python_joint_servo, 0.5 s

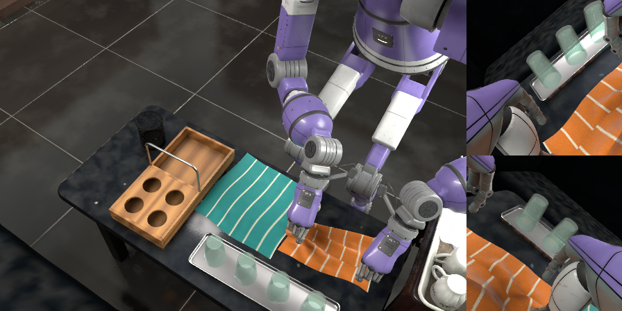R joints 41 5 -50 97 -18 -67 42, 422 62 491, 0 0 -100, 98 22 0, 28, tips 15 17 125, 15 77 125, 6 43 74, -10 41 65. L joints 29 49 -32 112 6 -47 49, 416 239 490, 0 0 -100, -100 6 0, 30, tips 15 -16 125, 15 -77 125, 6 -44 74, -10 -40 66. Torso joints 231. Base. Camera 958 252 1485, -49 -38 -79, -61 79 0
right.servo_j([0.723, 0.089, -0.881, 1.694, -0.317, -1.161, 0.735])
right.gripper.move(0.028)
right.move_thumb(0.015, 0.017, 0.125)
right.move_index(0.015, 0.077, 0.125)
right.move_middle(0.006, 0.043, 0.074)
right.move_ring(-0.010, 0.041, 0.065)
left.servo_j([0.500, 0.858, -0.563, 1.954, 0.107, -0.826, 0.863])
left.gripper.move(0.030)
left.move_thumb(0.015, -0.016, 0.125)
left.move_index(0.015, -0.077, 0.125)
left.move_middle(0.006, -0.044, 0.074)
left.move_ring(-0.010, -0.040, 0.066)
torso.move(0.231)
base.move(0.000, 0.000, 0.000)

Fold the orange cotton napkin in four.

right.servo_j([0.922, 0.243, -0.986, 1.644, 0.133, -0.970, 0.359])
right.gripper.move(0.031)
right.move_thumb(0.015, 0.015, 0.125)
right.move_index(0.015, 0.079, 0.125)
right.move_middle(0.006, 0.043, 0.073)
left.servo_j([0.832, 1.053, -0.935, 1.816, 0.620, -0.469, 0.283])
left.move_thumb(0.015, -0.015, 0.125)
left.move_index(0.015, -0.078, 0.125)
left.move_ring(-0.010, -0.041, 0.066)
